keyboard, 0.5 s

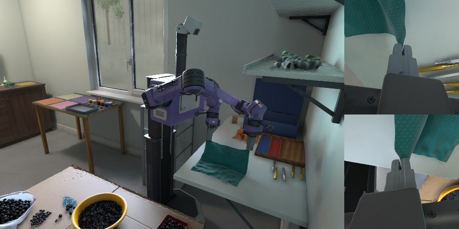R 224 522 1095, -8 99 -14, 0 -14 -99, 2. L 420 522 984, -8 99 -15, 86 14 49, 1. Base. Camera 651, 1 33 94, 100 -2 0

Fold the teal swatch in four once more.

R> d1 f2 w2 x2 L> d1 f2 w2 x1
